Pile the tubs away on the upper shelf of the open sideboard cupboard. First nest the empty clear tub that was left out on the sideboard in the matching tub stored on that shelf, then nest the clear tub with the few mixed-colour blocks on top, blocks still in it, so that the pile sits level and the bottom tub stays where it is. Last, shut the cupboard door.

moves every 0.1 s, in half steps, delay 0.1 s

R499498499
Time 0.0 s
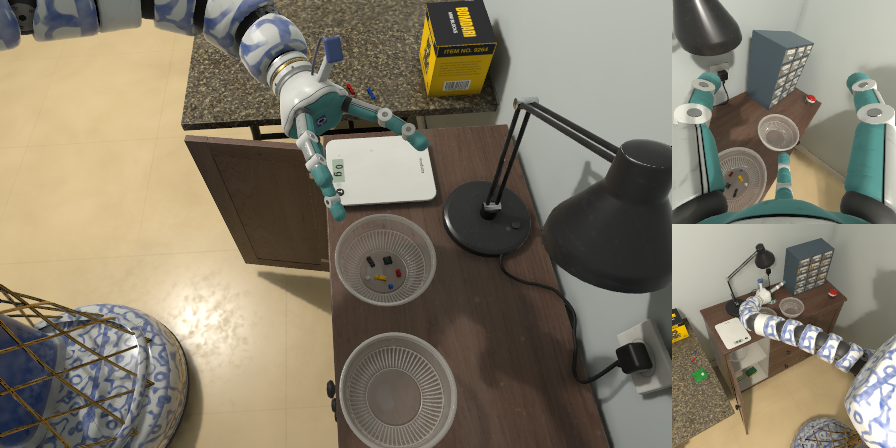C560 R504607332550519416414521454142t500418647i571541647m429541647e408572372

hold
R499496499501500499500
R500492500501500496500
R501488499503502491500
R503484500503502489500
R506478500505504486500e506506503
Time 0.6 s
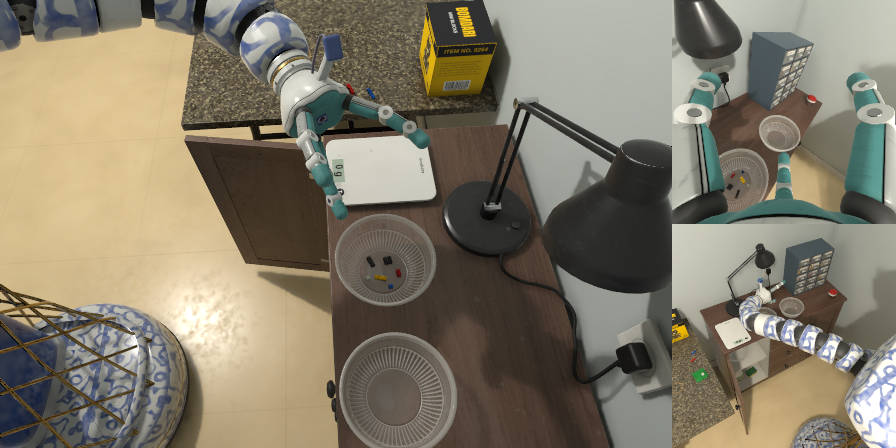C560 R504606332550518416414524454142t500418647i571541647m429541647e408572372

R508474500507504481500e507500501
R511470500508504477500e507504501
R511466500508504474500e507508501
R511460503508504472500e509510503
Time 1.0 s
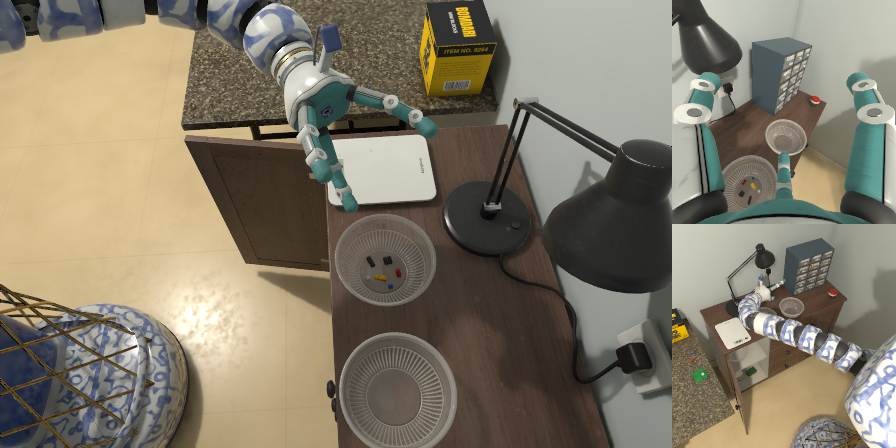C560 R506602332550516415416534457142t500418647i571541647m429541647e409573372

R510458504511504469500
R511456505512504464500e509514503
R511454505513504460500e507514504
R511450505514504459500
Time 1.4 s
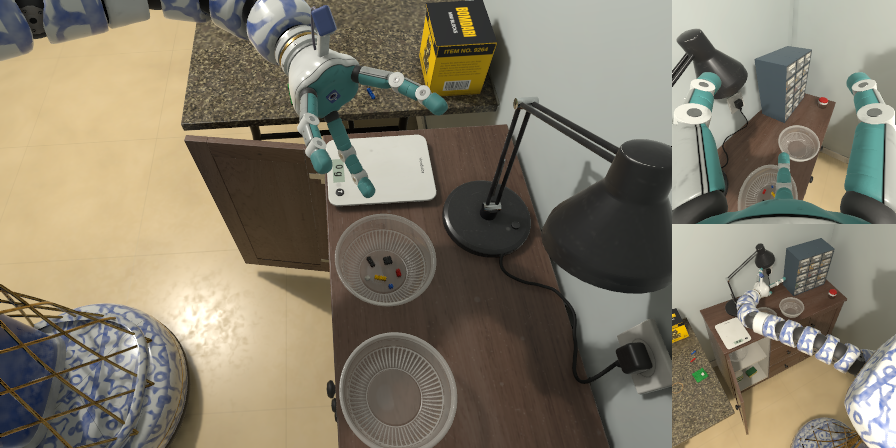C560 R508596332551513415423550461142t500418647i571541647m429541647e410574373

R509448508517504456500e504520504
R507450513519502454500
R506450514520502450500
R506450514521502449500e507522501
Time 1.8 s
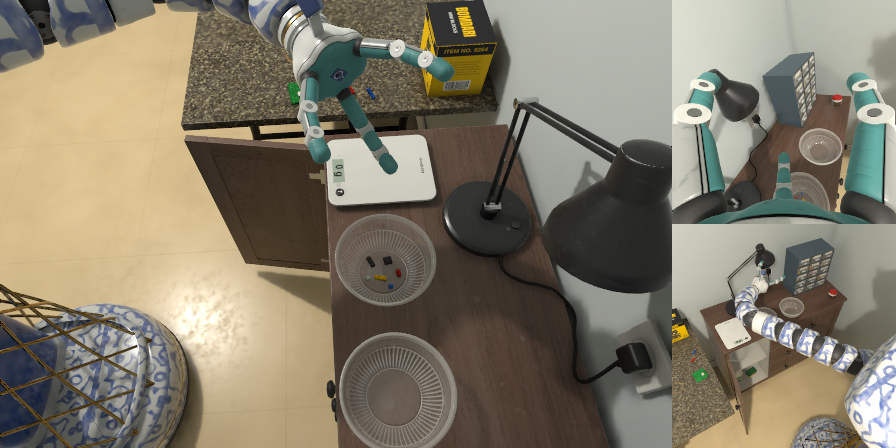C560 R510588334551509415436570469142t500418647i571541647m429541647e411576373

R502454516524502446500e506522506
R501456520527500443500e503516503
R499462521531500441500e506530500
R501470523535498440500e506532500
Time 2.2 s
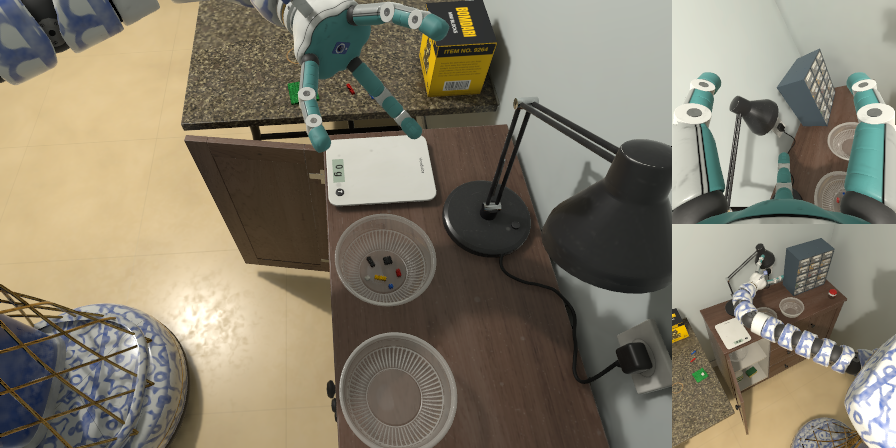C560 R511580337553505415460589481142t500418647i571541647m429541647e411580374

R501478525541498440500e507532498
R501490528546496437500e506534500
R501496531552496436500e507534498
R502508532558496436500e505536491
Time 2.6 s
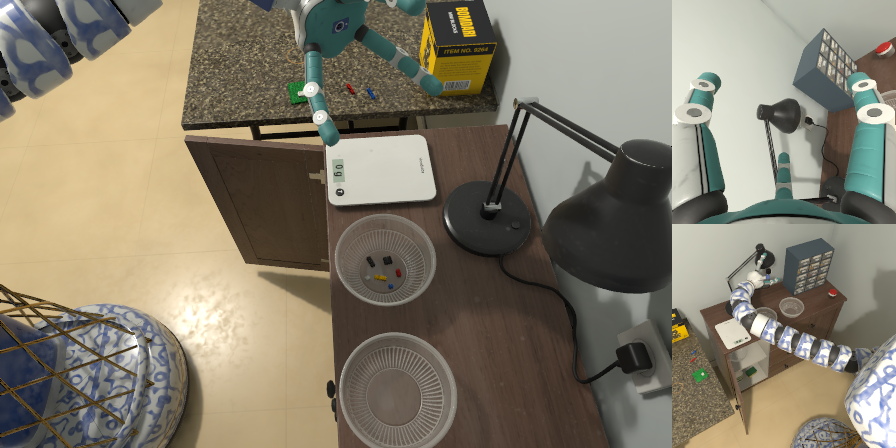C560 R512577341555506417487599499142t500418647i571541647m429541647e412585374

R504520534563494436500e504538493
R502526532566496436500e503536491
R501530531571496437500
R499538530575498441500
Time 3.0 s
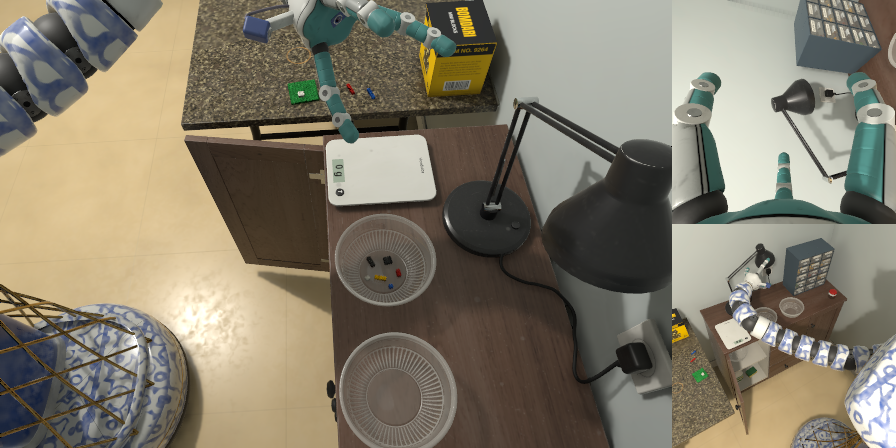C560 R512580347561514422525590536142t500418647i571541647m429541647e413590373

R498544528578500444500
R496546524581502447500
R492550523584504450500
R489552517585508454500
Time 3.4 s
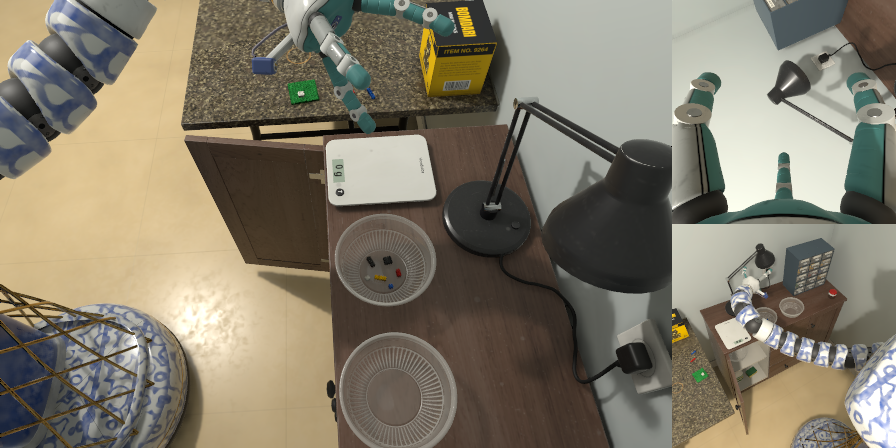C560 R513587351568525431548556567142t500418647i571541647m429541647e412596371

R486556515588510457500
R485554510591514459500
R483554506592516464500
R482552502594520468500
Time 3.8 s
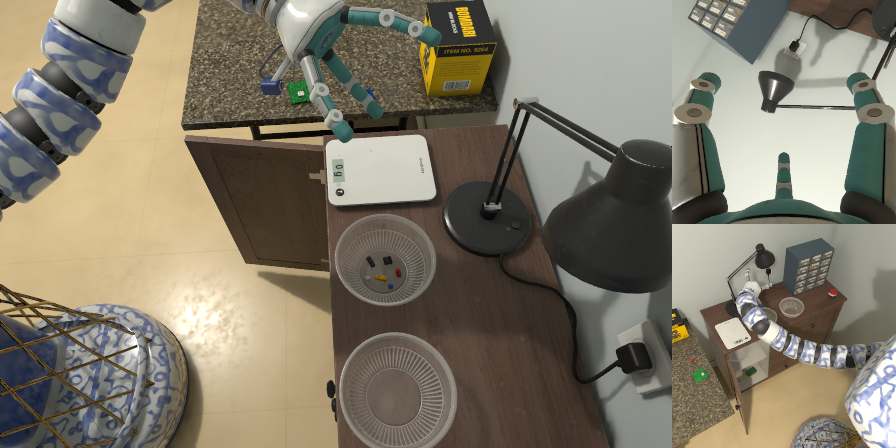C560 R511597354572539443560507580142t500418647i571541647m429541647e411602367

R480550501595522472500
R480544495597526476500e485516466
R477542492597530479500
R476542485599534483500
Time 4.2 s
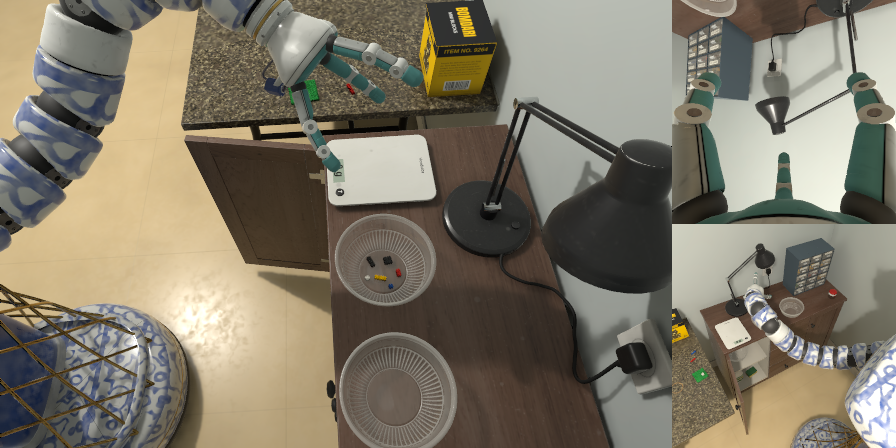C560 R508605355573553458566460564142t500418647i571541647m429541647e409606361

R474536478601536486500e483506457
R475530474597538490500e483502457
R477522469595540493500
R477522467592542496500
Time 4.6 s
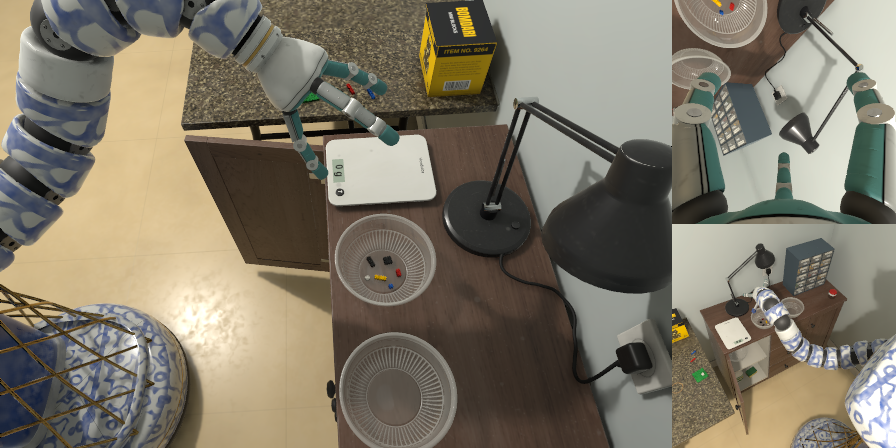C560 R505611352572565477569431521142t500418647i571541647m429541647e406608355

R478516462590542498500
R479512461588542501500
R480506457585544503500
R480504454584544505500
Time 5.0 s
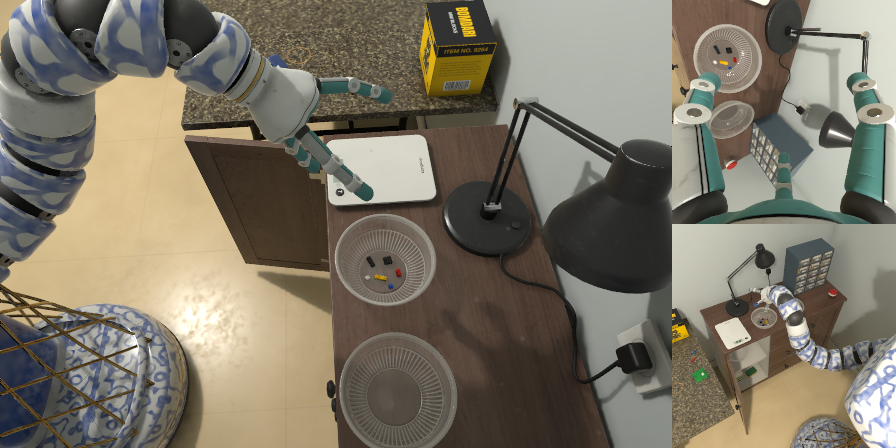C560 R501614347570572495567433470142t500418647i571541647m429541647e404608348

R480502451579544506500
R482498447578542508500
R484498447574540509500
R487496444571540509500
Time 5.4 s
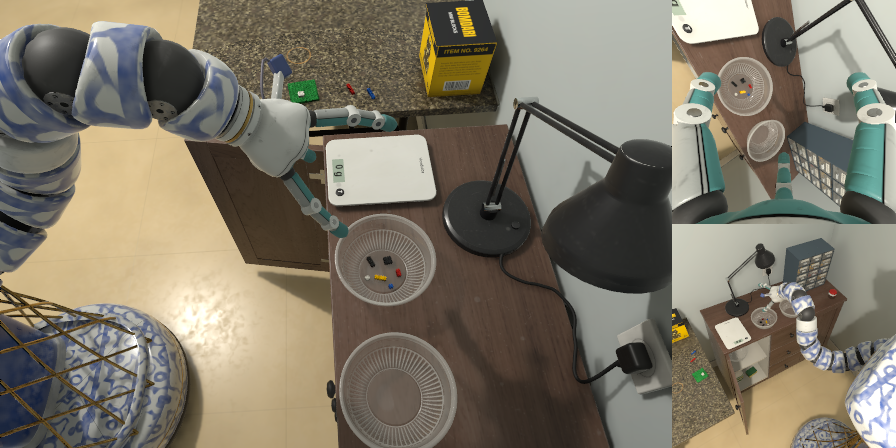C560 R499615340568573511558457430142t500418647i571541647m429541647e403608341

R486496442567540511500
R486496445562538510500
R486494445560536510500
R487494447554532510500
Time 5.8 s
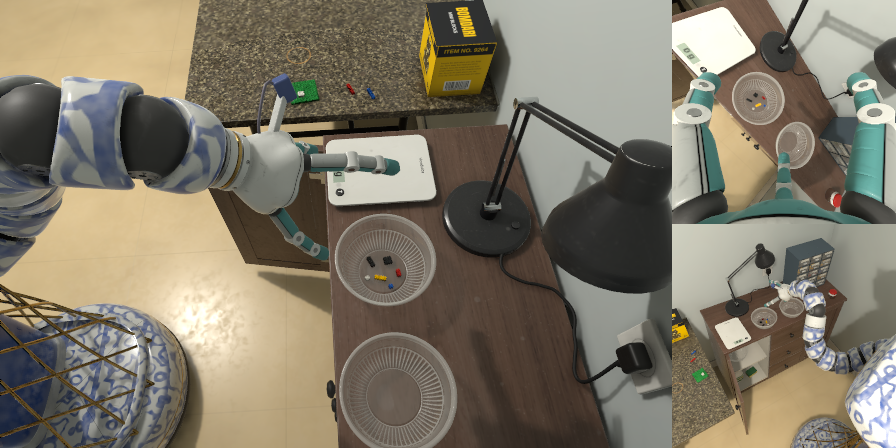C560 R497615333567571522544486411142t500418647i571541647m429541647e401606334

R487494449551530510500e505504457
R489494451546528510500e507508457
R489496454541526509500e506510462
R489496459537522508500e499504469
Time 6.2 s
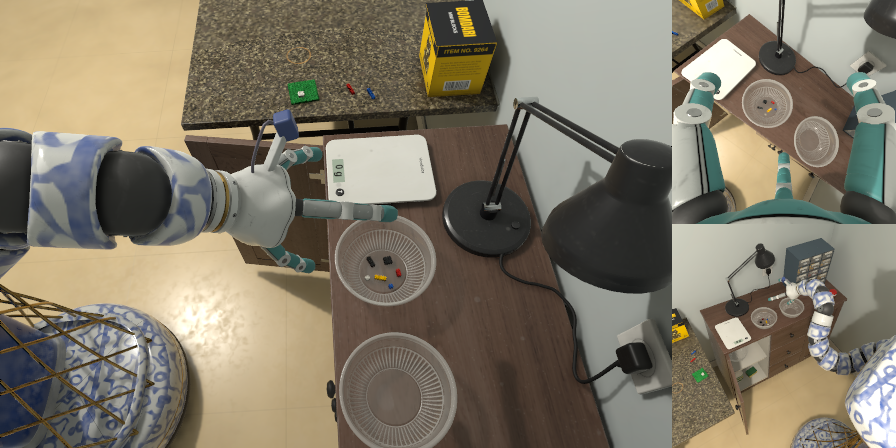C560 R495613323568566531526518405142t500418647i571541647m429541647e401605329

R491498466533518506500e499500475
R491498469527516506500e498500479
R492498473523514505500
R492498479518510504500
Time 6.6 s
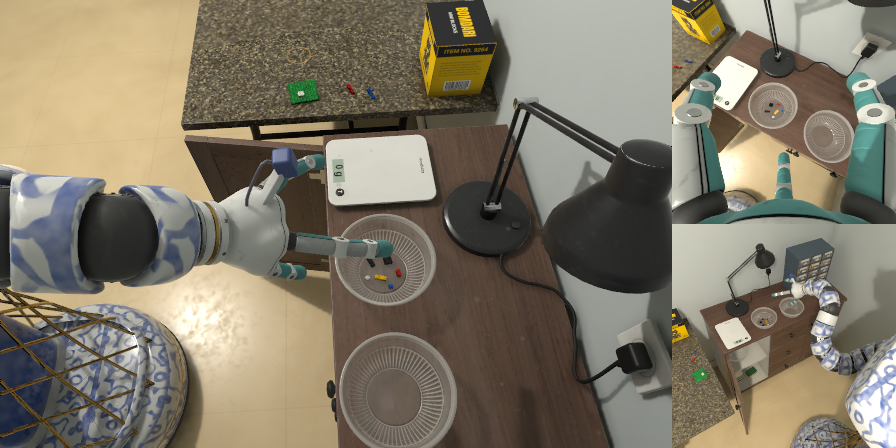C560 R494613318569563536516535408142t500418647i571541647m429541647e400605325

R495498485513508504500
hold
hold
R497498500
